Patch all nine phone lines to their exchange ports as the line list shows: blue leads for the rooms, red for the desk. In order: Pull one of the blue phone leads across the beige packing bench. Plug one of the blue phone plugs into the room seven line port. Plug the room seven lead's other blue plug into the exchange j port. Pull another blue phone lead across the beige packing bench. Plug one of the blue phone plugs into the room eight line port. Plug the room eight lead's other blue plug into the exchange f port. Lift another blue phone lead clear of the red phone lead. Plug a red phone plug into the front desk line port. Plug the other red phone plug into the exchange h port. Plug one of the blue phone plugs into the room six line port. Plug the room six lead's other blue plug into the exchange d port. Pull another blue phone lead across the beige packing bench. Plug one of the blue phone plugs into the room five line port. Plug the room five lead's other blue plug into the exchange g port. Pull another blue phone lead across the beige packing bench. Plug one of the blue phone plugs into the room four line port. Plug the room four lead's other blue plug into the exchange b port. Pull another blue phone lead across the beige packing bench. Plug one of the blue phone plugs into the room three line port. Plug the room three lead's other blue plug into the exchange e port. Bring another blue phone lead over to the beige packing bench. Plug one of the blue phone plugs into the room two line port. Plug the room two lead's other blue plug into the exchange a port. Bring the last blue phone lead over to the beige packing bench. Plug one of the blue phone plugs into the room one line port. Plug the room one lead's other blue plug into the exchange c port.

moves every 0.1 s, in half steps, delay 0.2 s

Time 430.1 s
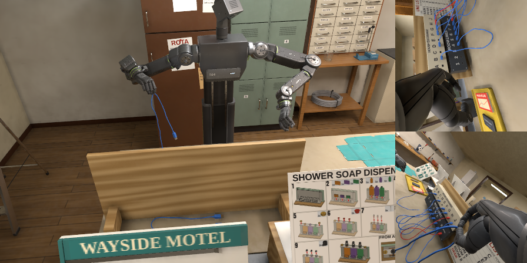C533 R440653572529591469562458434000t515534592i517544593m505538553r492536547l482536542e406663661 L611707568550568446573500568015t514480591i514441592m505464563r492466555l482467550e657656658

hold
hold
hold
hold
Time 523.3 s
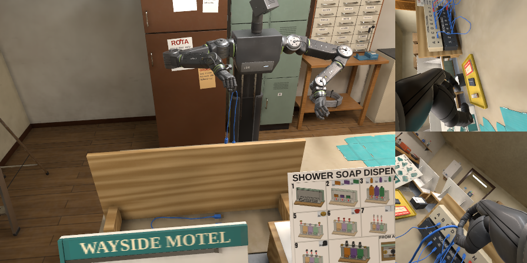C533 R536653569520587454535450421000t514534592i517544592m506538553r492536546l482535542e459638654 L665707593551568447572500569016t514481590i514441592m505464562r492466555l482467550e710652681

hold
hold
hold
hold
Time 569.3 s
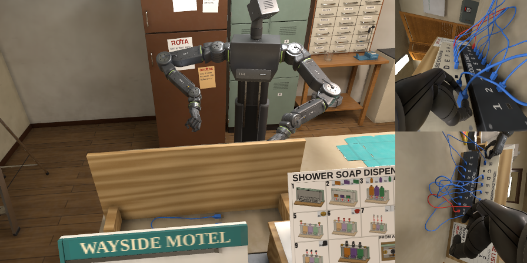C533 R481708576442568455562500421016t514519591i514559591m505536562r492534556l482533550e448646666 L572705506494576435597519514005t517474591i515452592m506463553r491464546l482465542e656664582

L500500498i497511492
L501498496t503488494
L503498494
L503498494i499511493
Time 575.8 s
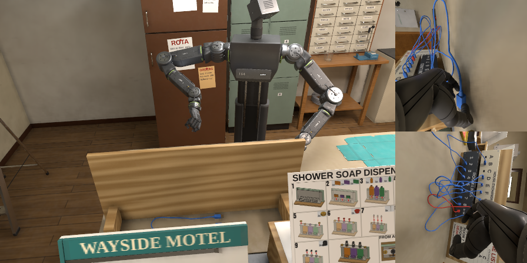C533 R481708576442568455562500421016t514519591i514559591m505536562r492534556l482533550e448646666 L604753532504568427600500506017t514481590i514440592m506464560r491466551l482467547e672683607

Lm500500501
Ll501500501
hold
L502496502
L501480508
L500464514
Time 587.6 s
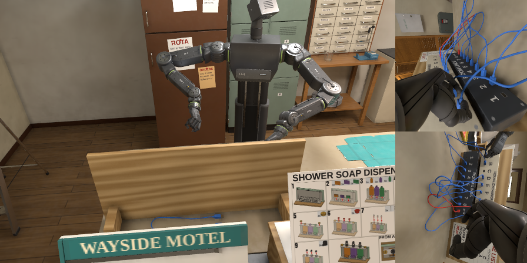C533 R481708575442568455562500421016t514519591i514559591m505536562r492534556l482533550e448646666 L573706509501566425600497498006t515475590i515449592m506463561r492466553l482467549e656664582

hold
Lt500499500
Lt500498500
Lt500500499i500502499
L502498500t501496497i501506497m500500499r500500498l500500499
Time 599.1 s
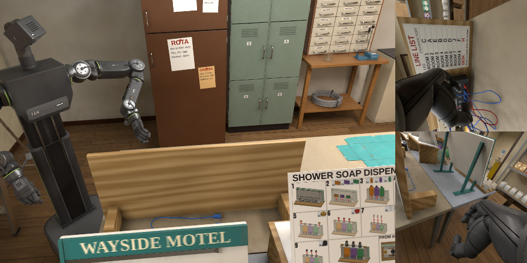C533 R342703453528594520557500418016t514519591i514559591m505536562r492534556l482533550e241649465 L431708556573568493509500600015t514480591i514441591m506464563r492467555l482467550e405651652

B503495506
B506492512
B512484523
B518477535
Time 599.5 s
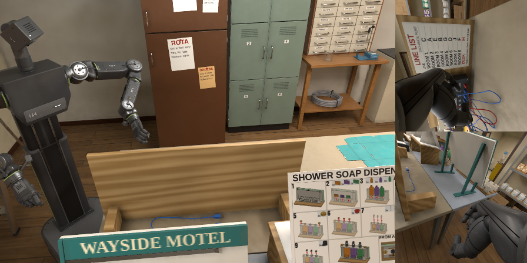C533 R345702451527594520559500419016t514519591i514559591m505536562r492534556l482533550e243649459 L431708557573568495506500600015t514480591i514441591m506464563r492467555l482467550e402651651

B524470546
B530464556
B535459564
B538455570
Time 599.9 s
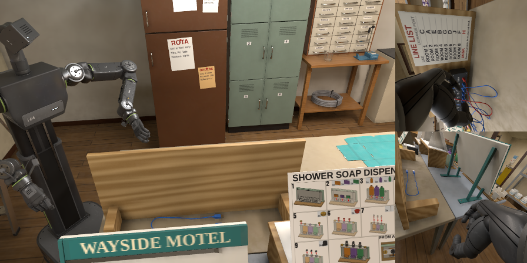C533 R360702443524594523569500428016t514519591i514559591m505536562r492534556l482533550e259650438 L432708559573568505493500600015t514480591i514441591m506464563r492467555l482467550e391651649

B541453575
B543451579
B544450580
B543450579
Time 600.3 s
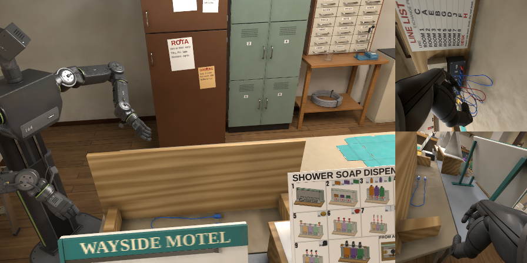C533 R389702435519594528583500445016t514519591i514559591m505536562r492534556l482533550e291650408 L433708564571568521472500596015t514480591i514441591m506464563r492467555l482467550e373651643

B542451577
B540453573
B537457568
B532462560
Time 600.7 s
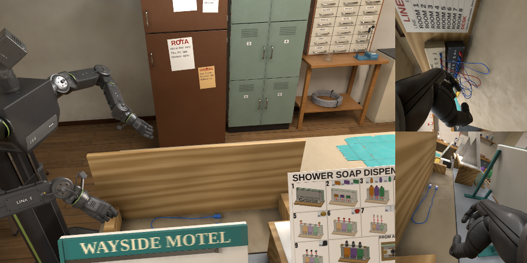C533 R419703433512594532594500465016t514519591i514559591m505536562r492534556l482533550e330650385 L434708568564568536451500587015t514480591i514441591m506464563r492467555l482467550e357651632

B527467552
B522473542
B517480531
B510487519
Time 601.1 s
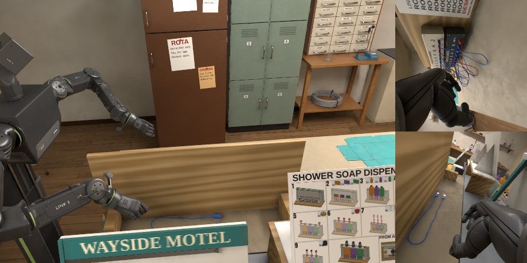C533 R441703436506594533598500481016t514519591i514559591m505536562r492534556l482533550e360649374 L433708572557568546437500578015t514480591i514441591m506464563r492467555l482467550e347651623

B504494508
hold
hold
hold
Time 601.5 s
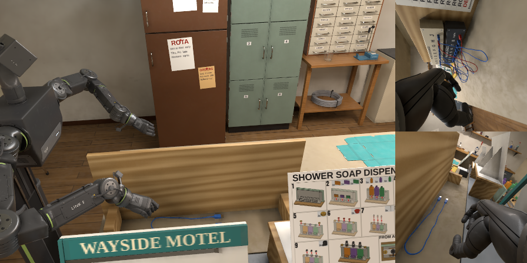C533 R445702437505594533599500484016t514519591i514559591m505536562r492534556l482533550e367649373 L433708573556568548435500576015t514480591i514441591m506464563r492467555l482467550e345651621

hold
hold
hold
hold
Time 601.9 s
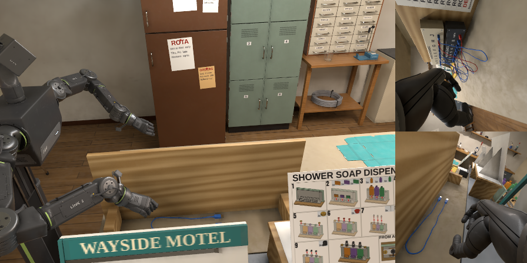C533 R445702437505594533599500484016t514519591i514559591m505536562r492534556l482533550e367650373 L433708573556568548435500576015t514480591i514441591m506464563r492467555l482467550e345651621

hold
hold
hold
R498506504498494500500
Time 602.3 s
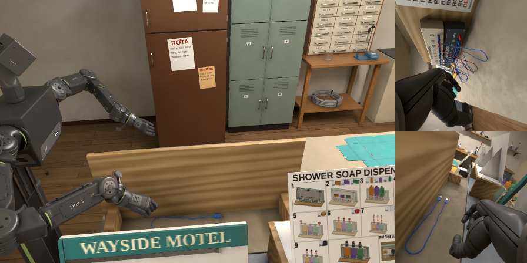C533 R445702437505594533599500484016t514519591i514559591m505536562r492534556l482533550e367649373 L433708573556568548435500576015t514480591i514441591m506464563r492467555l482467550e345651621

R495516511496486499500
R489536525490472497500
R486552534486458496500
R482564544484446496500
R482570546482442496500
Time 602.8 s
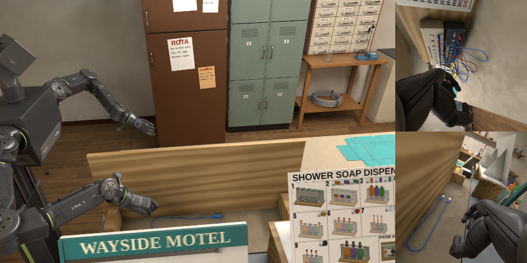C533 R444706440503595530600499494016t514519591i514559591m505536562r492534556l482533550e368651374 L433708573556568548435500576015t514480591i514441591m506464563r492467555l482467550e345651621

R480574550483440494500
R480576550481440494500
R480586548480442496500
R482594546482444496500e545526540
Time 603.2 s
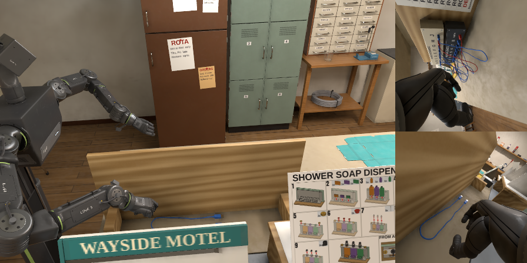C533 R441719448497598520596497529016t514519591i514559591m505536562r492534556l482533550e373656378 L433708573556568548435500576015t514480591i514441591m506464563r492467555l482467550e345651621

R486598534486456496500e541530541
R489592523492470497500
R493572511
R493550505498494498500
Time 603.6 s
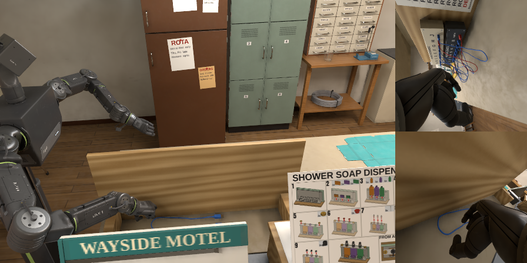C533 R438735455494599508582500557016t514519591i514559591m505536562r492534556l482533550e380661385 L433708573556568548435500576015t514480591i514441591m506464563r492467555l482467550e345651621

R496526501
hold
hold
hold
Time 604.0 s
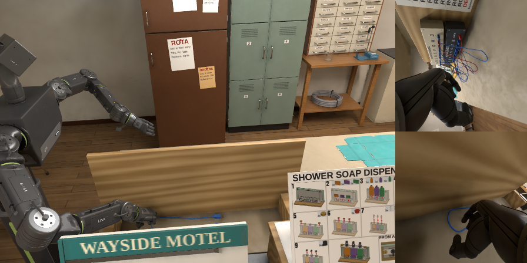C533 R438744456495600507579500561016t514519591i514559591m505536562r492534556l482533550e381665387 L433708573556568548435500576015t514480591i514441591m506464563r492467555l482467550e345651621

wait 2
R502504502t500505500i500496501
R507512505
R515526510500500502500t501505499i501495500
R520536515
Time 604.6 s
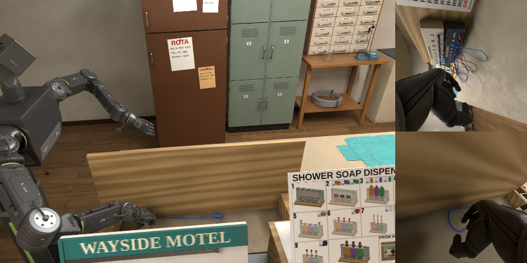C533 R438745456495600507580500561011t514522591i514556592m505536562r492534556l482533550e381665388 L433708573556568548435500576015t514480591i514441591m506464563r492467555l482467550e345651621

R517540512
R509538507t500501500
R502528502t500499500i500498499
R500518500t500504498i501493497m500500498r500500498l500500498
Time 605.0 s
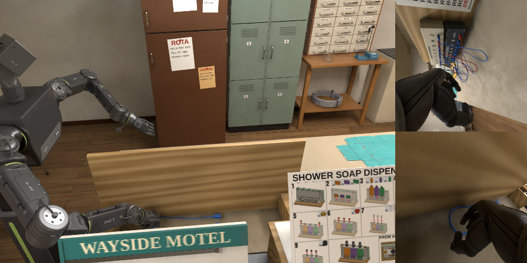C533 R441752458494600507579501561007t515525590i515554592m505536562r492534556l482533550e384668393 L433708573556568548435500576015t514480591i514441591m506464563r492467555l482467550e345651621

Rt500499500i500499500m500501500r499500500l500499500
Rt500505499i500496499m500500499r500500499l500500499
R498500500t500499501i499503502m500500501r500500501l500500501
Rt500500501
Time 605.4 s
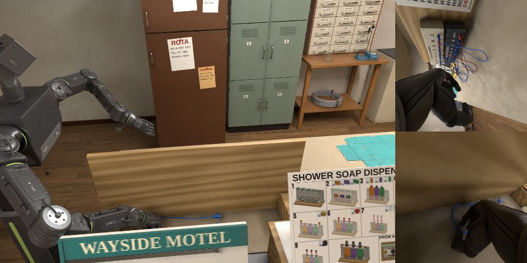C533 R442754458494600507579500561003t515527589i515550590m505536561r492534555l482533549e384670394 L433708573556568548435500576015t514480591i514441591m506464563r492467555l482467550e345651621

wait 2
R498500500
R498502500t500503500i500497500
Rt500505500i501495500
Ri501495500
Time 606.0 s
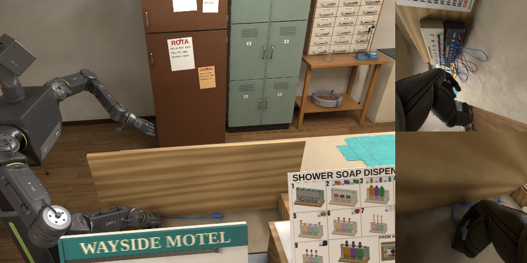C533 R442754458494600507580500561005t515527590i515552592m505536562r492534555l482533550e384670394 L433708573556568548435500576015t514480591i514441591m506464563r492467555l482467550e345651621

Ri501495500
Rt500503500i500495500
Ri500495500
R498502498t500503500i500495499
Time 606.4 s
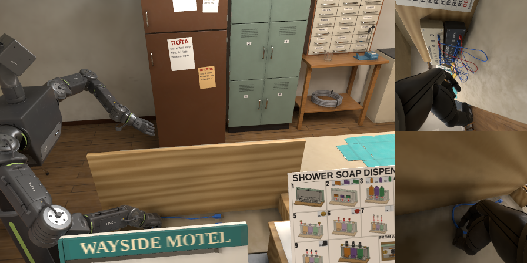C533 R442754459494600507580500561000t515531591i516546592m505536562r492534555l482533550e384670394 L433708573556568548435500576015t514480591i514441591m506464563r492467555l482467550e345651621

Rt500504500i501495499
hold
Rt501503498i501496498
Rt502512492i503488491m500500498r500500498l500500498
Rt503520486i504481485m500500497l501500498
Rt504522484i505480483r500500497
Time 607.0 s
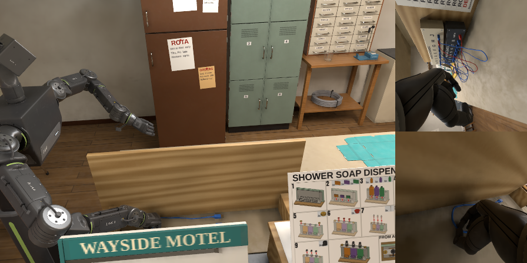C533 R442754458494600507580500561000t515532591i516544592m505536562r492534555l482533550e385670394 L433708573556568548435500576015t514480591i514441591m506464563r492467555l482467550e345651621

Rm500500497l501501498
Rr500500498
Rm500500497r500500498l500500498
Rr500500498l500500498
Rm500500497r500500498
R498498500r500500498l500500498
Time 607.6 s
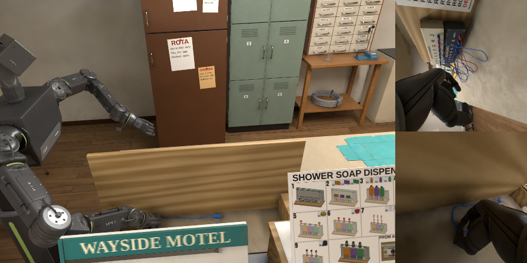C533 R442754458494600507580500561000t515533591i516543592m505536556r492534551l482533546e384670394 L433708573556568548435500576015t514480591i514441591m506464563r492467555l482467550e345651621

R498492500m500500498r500500498
R498482500m500501498r500501498l500501498
R498458500
R496434498500500498500
R496408498503500494500m500501499r500501499l500501499
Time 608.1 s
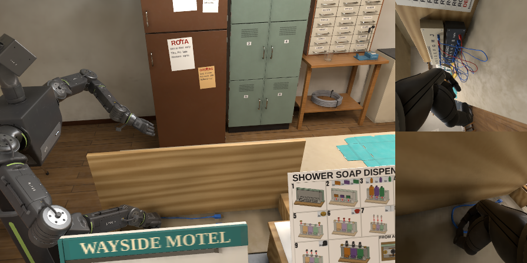C533 R442753458494600507580500561000t515533591i516543592m505537553r492534548l482534544e384669393 L433708573556568548435500576015t514480591i514441591m506464563r492467555l482467550e345651621

R497390496505498491500
R497378496508498487500
R495372495508498485500r499501499
R495370495508498483500e473446458
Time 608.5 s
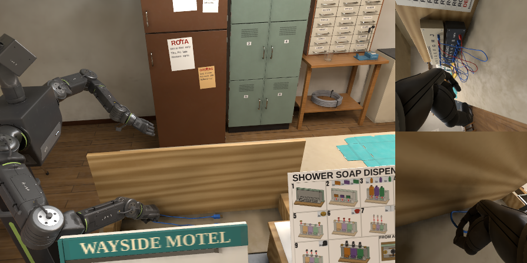C533 R442737458498600508579496561000t515533591i516543592m505538552r492535547l482535543e381662386 L433708573556568548435500576015t514480591i514441591m506464563r492467555l482467550e345651621

R495370495510498483500i505480482
R495370493510498483500
R495372493510498485500
R495372491508496485500
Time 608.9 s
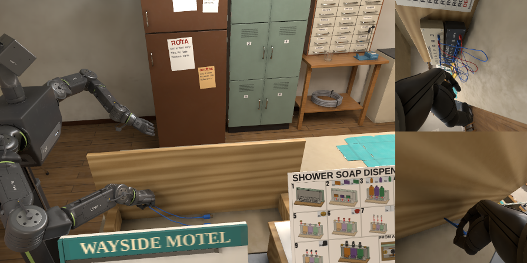C533 R441715457508599514578485561000t515533591i516543592m505538552r491536547l482535542e376653379 L433708573556568548435500576015t514480591i514441591m506464563r492467555l482467550e345651621

R495374491508496485500
R493376489508498485500
R493376489510498483500t504522483
R494378487510498483500
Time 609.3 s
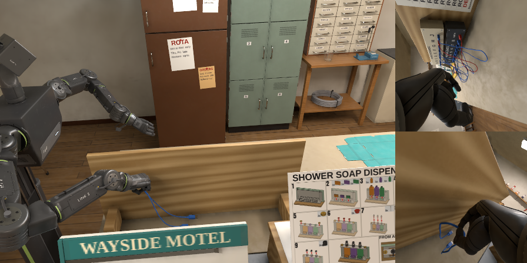C533 R441692456517597519575475561000t515533591i516543592m505538552r491536547l482535542e370645374 L433708573556568548435500576015t514480591i514441591m506464563r492467555l482467550e345651621

R494380487510498485500e474460485
R494386485508498485500
R494394487508498487500
R493416489505498489500
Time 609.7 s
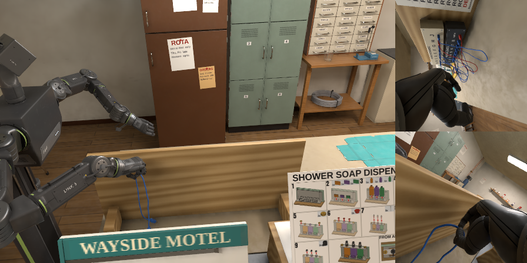C533 R440671454526593524572465560000t515533591i516543592m505538552r491536547l482535542e365639371 L433708573556568548435500576015t514480591i514441591m506464563r492467555l482467550e345651621

R495442493505498493500
R497468496
hold
hold
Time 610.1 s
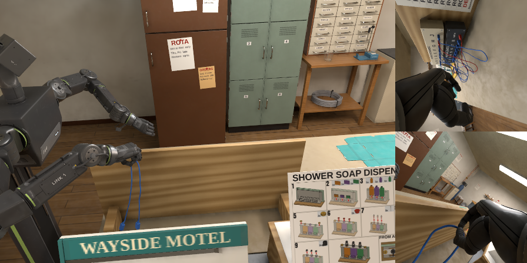C533 R440658453532591527569458560000t515533591i516543592m505538552r491536547l482535542e362636369 L433708573556568548435500576015t514480591i514441591m506464563r492467555l482467550e345651621

R498498500
hold
hold
hold
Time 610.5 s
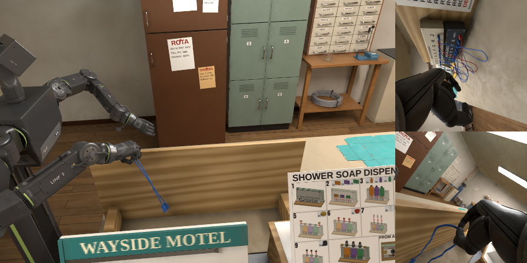C533 R440657452532591528568458560000t515533591i516543592m505538552r491536547l482535542e362636369 L433708573556568548435500576015t514480591i514441591m506464563r492467555l482467550e345651621

hold
hold
hold
hold
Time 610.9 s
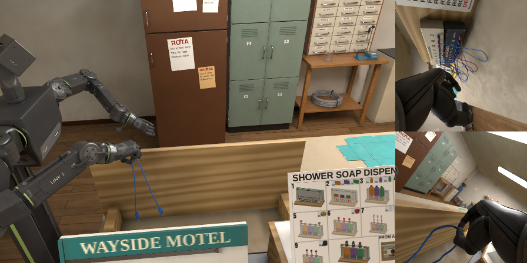C533 R440657452532591528568458560000t515533591i516543592m505538552r491536547l482535542e362636369 L433708573556568548435500576015t514480591i514441591m506464563r492467555l482467550e345651621

hold
hold
hold
hold
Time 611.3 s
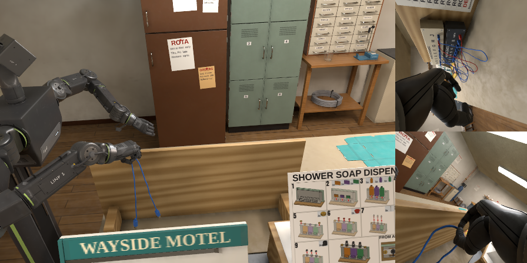C533 R440657452532591528568458560000t515533591i516543592m505538552r491536547l482535542e362636369 L433708573556568548435500576015t514480591i514441591m506464563r492467555l482467550e345651621

hold
hold
hold
hold
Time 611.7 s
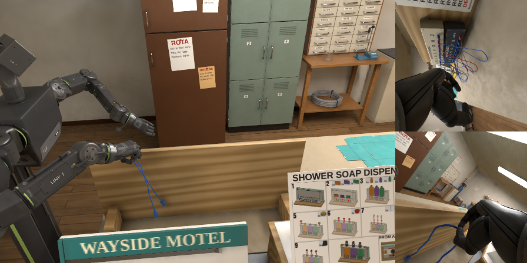C533 R440657452532591528568458560000t515533591i516543592m505538552r491536547l482535542e362636369 L433708573556568548435500576015t514480591i514441591m506464563r492467555l482467550e345651621

hold
hold
hold
hold
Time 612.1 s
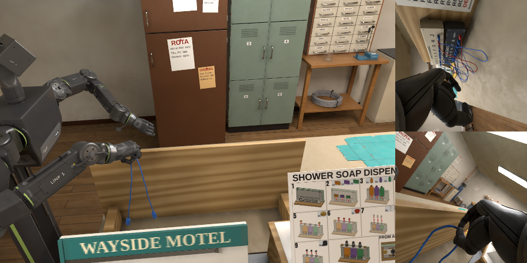C533 R440657452532591528568458560000t515533591i516543592m505538552r491536547l482535542e362636369 L433708573556568548435500576015t514480591i514441591m506464563r492467555l482467550e345651621

hold
hold
hold
hold
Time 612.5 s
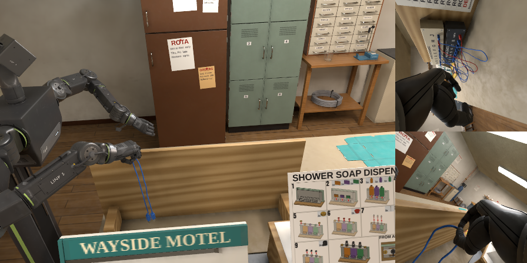C533 R440657452532591528568458560000t515533591i516543592m505538552r491536547l482535542e362636369 L433708573556568548435500576015t514480591i514441591m506464563r492467555l482467550e345651621

hold
hold
hold
hold
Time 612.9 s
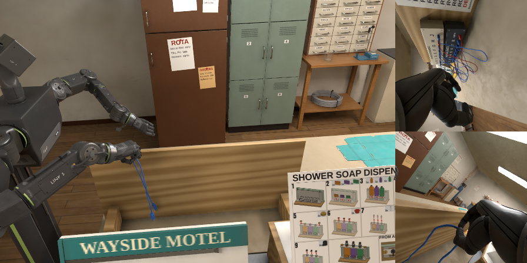C533 R440657452532591528568458560000t515533591i516543592m505538552r491536547l482535542e362636369 L433708573556568548435500576015t514480591i514441591m506464563r492467555l482467550e345651621

hold
hold
hold
hold
